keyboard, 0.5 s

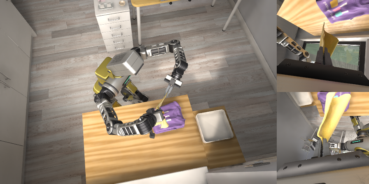R 71 1001 325, 39 71 59, -86 51 -4, 4. L 137 1149 486, -46 54 -70, 84 0 -54, 3. Base. Camera 1459, -4 91 40, 100 4 0

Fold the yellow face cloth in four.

R> a19 f13 w6 i5 e13 j12 x4 L> d8 r33 w25 i12 l7 x3
